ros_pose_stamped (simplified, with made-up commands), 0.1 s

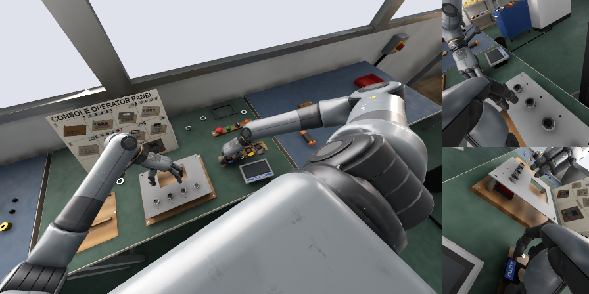R 398 -277 12, 1 1 -100, 32 95 1, 26, tips 17 17 108, 27 76 109, 6 44 75, -13 40 67. L 421 18 103, -25 14 -96, 35 94 5, 85, tips 17 4 123, 28 -98 125, 6 -98 124, -13 -41 67. Base. Head -33 57. Camera 109 -38 715, 45 -29 -84, -54 -84 0
right_pose: {position: {x: 0.3979, y: -0.2772, z: 0.0119}, orientation: {x: 0.163, y: 0.987, z: 0.004, w: 0.003}}
right_gripper: {position: 0.0261}
right_thumb: {thumb_x: 0.0174, thumb_y: 0.0173, thumb_z: 0.1079}
right_index: {index_x: 0.0266, index_y: 0.0757, index_z: 0.1090}
right_middle: {middle_x: 0.0056, middle_y: 0.0440, middle_z: 0.0750}
right_ring: {ring_x: -0.0131, ring_y: 0.0405, ring_z: 0.0668}
left_pose: {position: {x: 0.4210, y: 0.0181, z: 0.1032}, orientation: {x: -0.170, y: -0.974, z: -0.050, w: 0.138}}
left_gripper: {position: 0.0853}
left_thumb: {thumb_x: 0.0174, thumb_y: 0.0042, thumb_z: 0.1235}
left_index: {index_x: 0.0282, index_y: -0.0977, index_z: 0.1247}
left_middle: {middle_x: 0.0056, middle_y: -0.0975, middle_z: 0.1243}
left_ring: {ring_x: -0.0131, ring_y: -0.0407, ring_z: 0.0666}
base: {forward: 0.0000, left: 0.0000, turn_left: 0.000}
head: {pan: -0.570, tilt: 1.000}

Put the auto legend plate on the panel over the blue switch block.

right_pose: {position: {x: 0.3983, y: -0.2774, z: 0.0121}, orientation: {x: 0.163, y: 0.987, z: 0.004, w: 0.003}}
right_gripper: {position: 0.0193}
right_thumb: {thumb_x: 0.0174, thumb_y: 0.0223, thumb_z: 0.1079}
right_index: {index_x: 0.0266, index_y: 0.0707, index_z: 0.1090}
right_middle: {middle_x: 0.0056, middle_y: 0.0432, middle_z: 0.0743}
right_ring: {ring_x: -0.0132, ring_y: 0.0406, ring_z: 0.0667}
left_pose: {position: {x: 0.4213, y: 0.0181, z: 0.1030}, orientation: {x: -0.170, y: -0.974, z: -0.050, w: 0.138}}
left_gripper: {position: 0.0856}
left_thumb: {thumb_x: 0.0173, thumb_y: 0.0043, thumb_z: 0.1234}
left_index: {index_x: 0.0285, index_y: -0.0983, index_z: 0.1245}
left_middle: {middle_x: 0.0056, middle_y: -0.0972, middle_z: 0.1244}
left_ring: {ring_x: -0.0130, ring_y: -0.0407, ring_z: 0.0671}
head: {pan: -0.569, tilt: 1.000}
